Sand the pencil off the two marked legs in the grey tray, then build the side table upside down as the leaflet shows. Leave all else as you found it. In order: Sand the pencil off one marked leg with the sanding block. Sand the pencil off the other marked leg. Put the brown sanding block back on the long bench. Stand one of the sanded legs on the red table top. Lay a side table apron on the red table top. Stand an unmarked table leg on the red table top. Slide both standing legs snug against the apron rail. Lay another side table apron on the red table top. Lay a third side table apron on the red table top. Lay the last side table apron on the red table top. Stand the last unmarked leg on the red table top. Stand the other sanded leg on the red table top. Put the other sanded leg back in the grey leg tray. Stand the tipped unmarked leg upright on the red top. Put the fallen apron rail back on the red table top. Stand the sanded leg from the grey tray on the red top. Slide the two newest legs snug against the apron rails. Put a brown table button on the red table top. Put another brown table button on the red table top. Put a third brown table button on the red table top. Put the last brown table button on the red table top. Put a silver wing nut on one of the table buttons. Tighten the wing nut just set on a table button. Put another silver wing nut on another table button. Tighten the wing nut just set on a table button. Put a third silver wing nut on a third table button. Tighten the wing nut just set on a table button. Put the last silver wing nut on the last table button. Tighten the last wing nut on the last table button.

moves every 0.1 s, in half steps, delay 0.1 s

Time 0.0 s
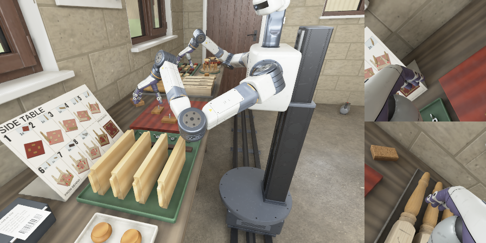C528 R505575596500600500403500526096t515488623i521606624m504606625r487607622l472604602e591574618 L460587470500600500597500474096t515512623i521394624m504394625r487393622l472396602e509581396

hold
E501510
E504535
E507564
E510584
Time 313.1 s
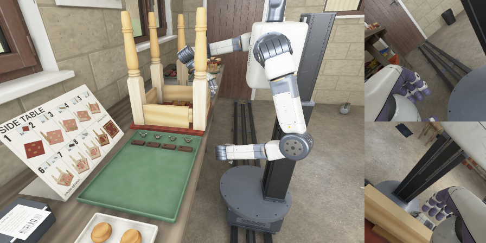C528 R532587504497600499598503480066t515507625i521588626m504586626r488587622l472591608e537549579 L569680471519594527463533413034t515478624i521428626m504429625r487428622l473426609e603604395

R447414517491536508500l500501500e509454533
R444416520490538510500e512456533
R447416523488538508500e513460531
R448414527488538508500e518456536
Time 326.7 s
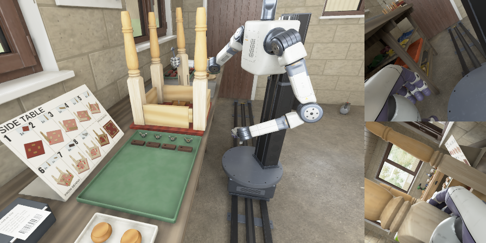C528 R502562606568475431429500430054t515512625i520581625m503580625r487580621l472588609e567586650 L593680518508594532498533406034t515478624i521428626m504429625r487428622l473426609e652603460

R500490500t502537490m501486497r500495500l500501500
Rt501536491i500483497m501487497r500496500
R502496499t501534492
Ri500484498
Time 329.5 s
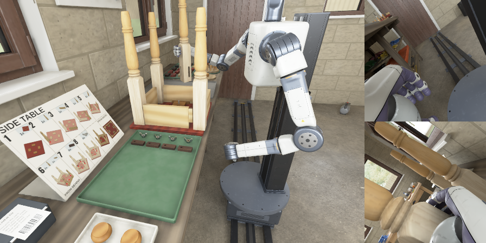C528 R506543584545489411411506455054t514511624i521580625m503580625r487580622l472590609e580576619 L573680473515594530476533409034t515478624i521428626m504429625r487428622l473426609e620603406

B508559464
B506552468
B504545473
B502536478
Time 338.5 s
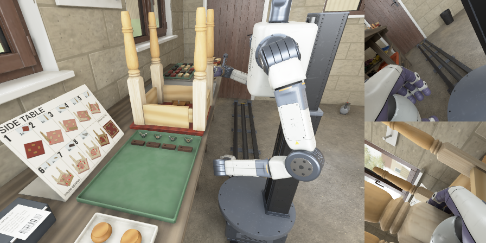C528 R541568543475478406403499526054t514511624i521580626m504580625r487580622l472587609e644601540 L563680446519594527463533413034t515478624i521428626m504429625r487428622l473426609e597603370

R500498497497498500500
R500498497497498500500
hold
R500498497497500500500
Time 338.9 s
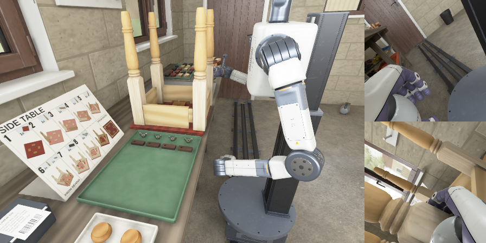C528 R541569543475476406403500525054t514511624i521580626m504580625r487580622l472587609e644601540 L563680446519594527463533413034t515478624i521428626m504429625r487428622l473426609e597603370

hold
hold
R499496496
R499496493
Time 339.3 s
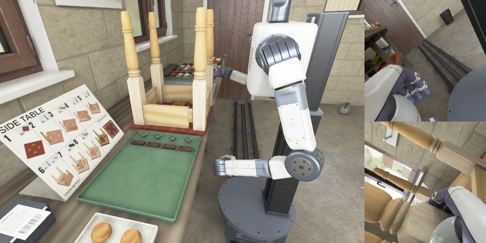C528 R541569543475476406403500525054t514511624i521580626m504580625r487580622l472587609e644601539 L563680446519594527463533413034t515478624i521428626m504429625r487428622l473426609e597603370

R499498490499502501500
R500498489
R500498489497502500500
R499498490e504498499
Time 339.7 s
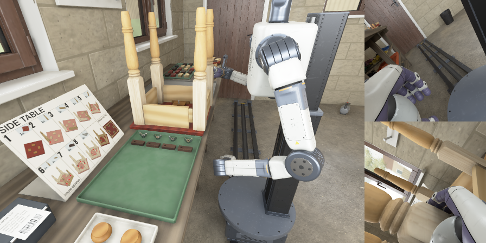C528 R540569541475475406403500526054t514511624i521580626m504580625r487580622l472587609e644602538 L563680446519594527463533413034t515478624i521428626m504429625r487428622l473426609e597603370

Re504498502
R499498496
hold
hold
R503498506496500501500
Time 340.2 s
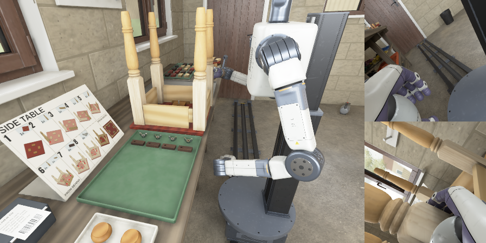C528 R540569540474475407404500526054t514511624i521580626m504580625r487580622l472587609e645601538 L563680446519594527463533413034t515478624i521428626m504429625r487428622l473426609e597603370

R505500509491500503500
R505500509
hold
Rt505537491l501499500
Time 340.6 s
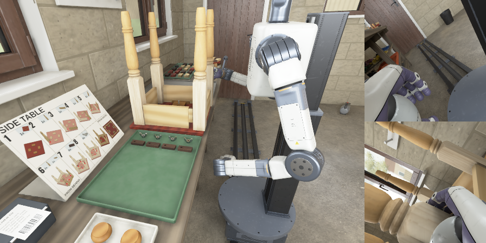C528 R541569542475471408404500526054t514511624i521580626m504580625r487580622l472587609e644602536 L563680446519594527463533413034t515478624i521428626m504429625r487428622l473426609e597603370

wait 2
R500500500500500500500t502520497i500492499m500493498r500498500
Rt499500500i500499500m500499500r500500501l499501500
Rt500498500i500502500m500502500r500502500l500500501
Rt500496500i500504500m500504500r500504500l500503500
Rt501491500i500511500m500511500r500510499l500509497
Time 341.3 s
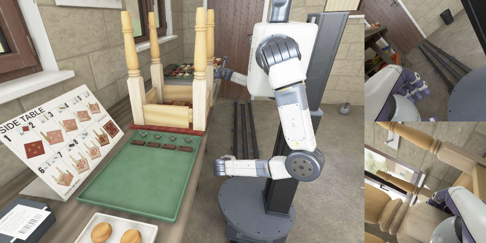C528 R541569542475471408404500526058t514508624i521581626m504581625r487581623l472588609e644602537 L563680446519594527463533413034t515478624i521428626m504429625r487428622l473426609e597603370

Rm500509500l501508497
Rt501496499i500506499l501507497
Rt500501500m500501500l500504498
Rl499498501
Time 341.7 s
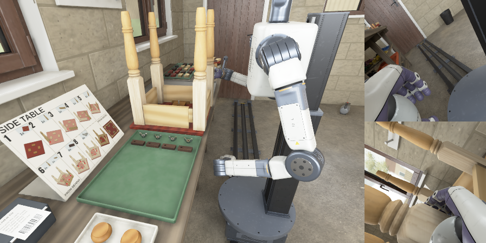C528 R541569542475471408404500526076t515500624i521591626m504590625r487590622l473596607e644602537 L563680446519594527463533413034t515478624i521428626m504429625r487428622l473426609e597603370

Rt500502500l499496502
hold
Rt500501500
hold
E502500
E518500
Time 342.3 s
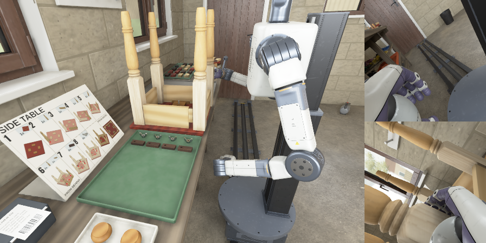C528 R541569542475471408404500526073t515503624i521591625m504590625r487591622l472593608e644602537 L563680446519594527463533413034t515478624i521428626m504429625r487428622l473426609e597603370

E547500
E581500
E607500
E618500
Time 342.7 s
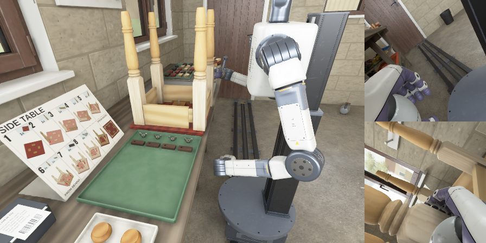C528 R541569542475471408404500526073t515503624i521591625m504590625r487591622l472593608e644602537 L563680446519594527463533413034t515478624i521428626m504429625r487428622l473426609e597603370

E611500
E584500
hold
hold
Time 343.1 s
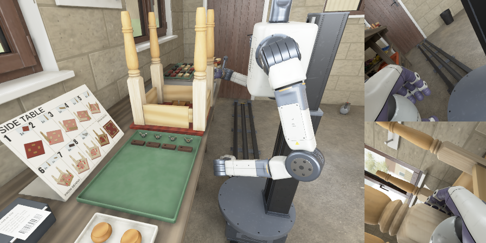C528 R541569542475471408404500526073t515503624i521591625m504590625r487591622l472593608e644602537 L563680446519594527463533413034t515478624i521428626m504429625r487428622l473426609e597603370

hold
hold
hold
hold
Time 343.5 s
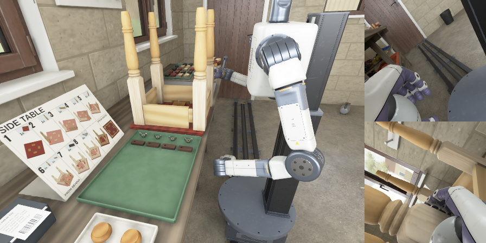C528 R541569542475471408404500526073t515503624i521591625m504590625r487591622l472593608e644602537 L563680446519594527463533413034t515478624i521428626m504429625r487428622l473426609e597603370

hold
R505508524
R513514551502500500500t500505500i500494500m500495500r500495500l500495501
R521520579506500500500
R525518587514498499500t500505500m500495500r500495500l500495501
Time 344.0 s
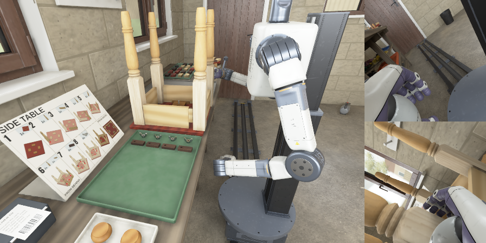C528 R542571548475472407404500527068t515505624i521588625m504588625r487589622l472590609e644602538 L563680446519594527463533413034t515478624i521428626m504429625r487428622l473426609e597603370

R524502567524496498500t500504500i500497500m500499500
R518482539534494500500t500511500i500494500m500497500
R517464519538492500500t500503500i500498500m500499500
R517454511540490499500t500498500i500501500
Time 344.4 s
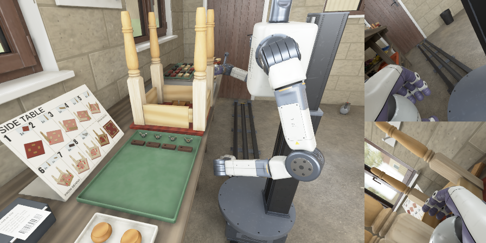C528 R547571559477488403403496524055t515513624i521582625m504584625r487585622l472587609e643598548 L563680446519594527463533413034t515478624i521428626m504429625r487428622l473426609e597603370

R516444507538488502500t500495500
R516438503538484502500
R512434501536482504500e490454571
R508438499534482504500
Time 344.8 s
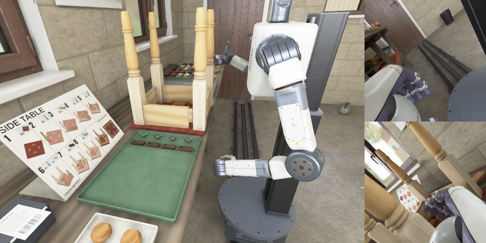C528 R550561560486514402401490513060t515510624i521584625m504584625r487585622l472587609e643592560 L563680446519594527463533413034t515478624i521428626m504429625r487428622l473426609e597603370

R504450498526486504500
R500464498518490503500
R500480498510494501500
hold
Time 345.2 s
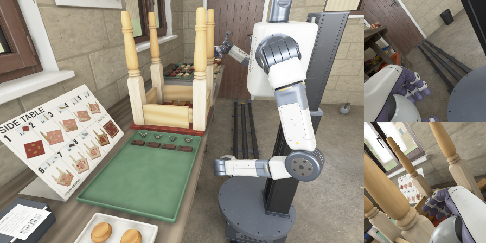C528 R551553560494530405401487502060t515510624i521584625m504584625r487585622l472587609e641584571 L563680446519594527463533413034t515478624i521428626m504429625r487428622l473426609e597603370

hold
hold
B500495500
B500483500
B499467499
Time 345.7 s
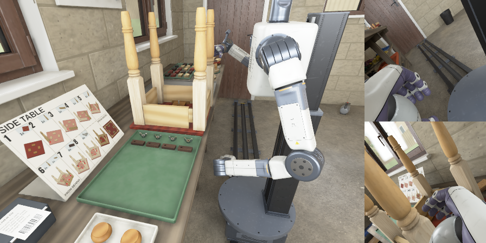C528 R551552560494531405401487502060t515510624i521584625m504584625r487585622l472587609e640584573 L563680447519594528463533413034t515478624i521428626m504429625r487428622l473426609e597603371

B499455498
B500451498
B500456499
B499470499
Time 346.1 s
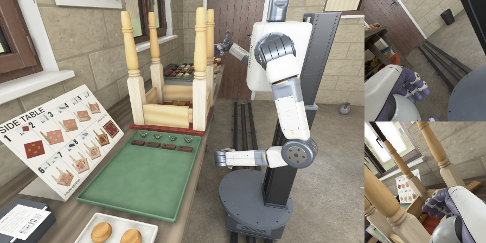C528 R556552578494530405401487502060t515510624i521584625m504584625r487585622l472587609e645584589 L567680463519594527463533413034t515478624i521428626m504429625r487428622l473426609e600603387

B499488500
hold
hold
hold
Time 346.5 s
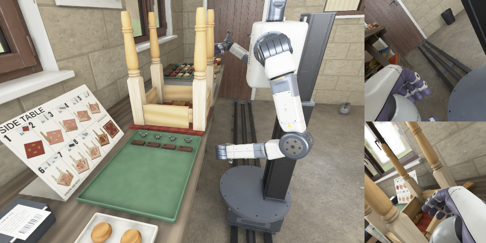C528 R558552585494530405401487502060t515510624i521584625m504584625r487585622l472587609e647584596 L569680471519594527463532413034t515478624i521428626m504429625r487428622l473426609e602603395

hold
hold
hold
hold
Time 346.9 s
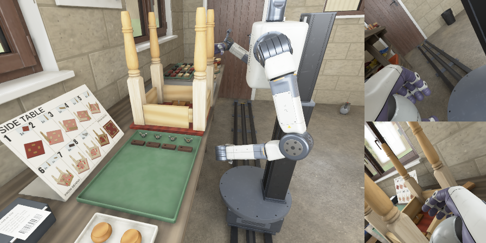C528 R558552585494530405401487502060t515510624i521584625m504584625r487585622l472587609e647584596 L569680471519594527463533413034t515478624i521428626m504429625r487428622l473426609e602603394

hold
hold
R498488498506494502500 L491486491506500506500t500507500i500493500m500493500r500493500l500493500
R492476497514488503500 L482470477515502513500t500513500i500487500m500487500r500488500l500490500
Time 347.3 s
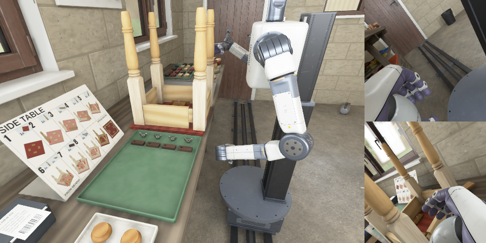C528 R558552584494531405401487502060t515510624i521584625m504584625r487585622l472587609e647584596 L569680471519594527463533413034t515478624i521428626m504429625r487428622l473426609e602603394

R485466493524482506500 L471450456525502520500r500488500l500491500
R479468491527478508500 L464438442530502524500l500495500
R473474490529474510500 L461426426530500524500l500496500
R465484488527474512500 L461422420525500520500
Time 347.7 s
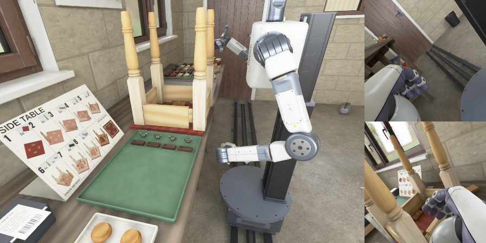C528 R556548583502543410402484490060t515510624i521584625m504584625r487585622l472587609e642578604 L564671464509591540458540418059t515490624i521416626m504416625r487416622l473416610e605599387

R459498487527474514500 L460418416521500517500
R455510487525474514500 L458416419519500513500
R453524487525472514500 L459414423515500509500
R453534487523472516500e460448535 L459412427511498507500
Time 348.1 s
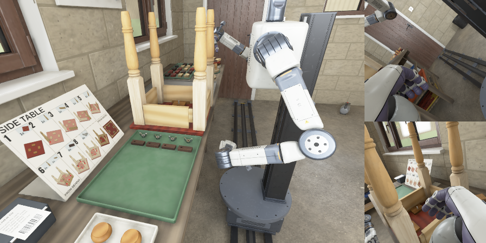C528 R549547581513559420407479469060t515510624i521584625m504584625r487585622l472587609e633568614 L556656449498585553453546425060t515491624i521416626m504416625r487415622l473413610e607589376

R453546485521472519500e462458527 L457408431508498505500
R455556483519474521500e459478517 L458404435506498504500
R457566483520474523500e454500507 L456402437504498502500
R463572482518474523500e454518499 L454402443504496500500
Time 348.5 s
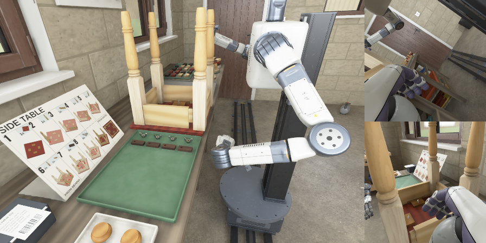C528 R540556579520572433418475449060t515510624i521584625m504584625r487585622l472587609e624559620 L548638436494581558452549427060t515491624i521416626m504416625r487415622l473413610e606580368

R471578482518472525500 L452400447502496498500
R479584479518474525500 L451398453500496496500
R489586479516474525500 L449396459496494494500
R501588478516476527500 L446396468493494492500
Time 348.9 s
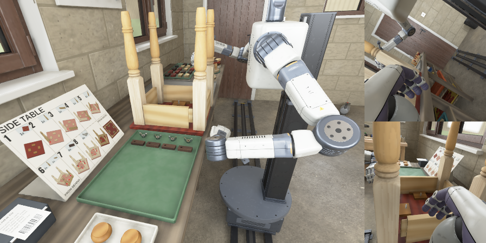C528 R534571576518582446433470432060t515510624i521584625m504584625r487585622l472587609e616565618 L539618425493580559454550427060t515491624i521416626m504416625r487415622l473413610e603573361

R512588475514476529500 L439398482489492489500
R524590474514476529500 L434406500483490485500e430452467
R538586473514478529500 L440442534477488480500e419444465
R554584472514478531500 L452486563472486476500e408438470
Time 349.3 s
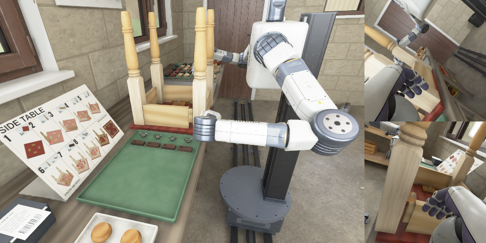C528 R535589572510589456452466419060t515510624i521584625m504584625r487585622l472587609e618573614 L527599421496585553461547421060t515491624i521416626m504416625r487415622l473413610e593566356

R568580469512478531500 L471534582474488478500e406446480
R574570471510480529500 L487562581477490482500e419470493
R565554476508486524500 L498566564483492487500e446508508
R549536483505490516500 L501552546489494493500
